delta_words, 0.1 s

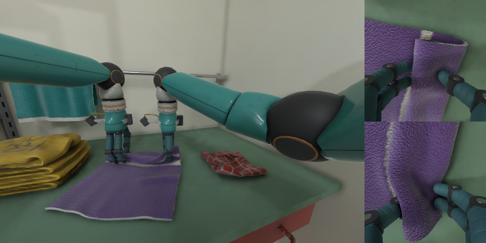R -44 206 379, -1 100 7, -14 -7 99, 25, tips 0 -22 145, 12 20 147, -12 20 146. L -190 199 363, 1 100 8, -6 -8 100, 36, tips 0 27 145, 12 -26 146, -12 -26 146. Base. Head -14 14. Camera 1087, 0 24 97, 100 0 0

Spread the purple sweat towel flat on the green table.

R up 2 near 2 tipnear 3 open 15t500491500i500510500m500509500 L right 0 close 1t500500500i500500500m500500500
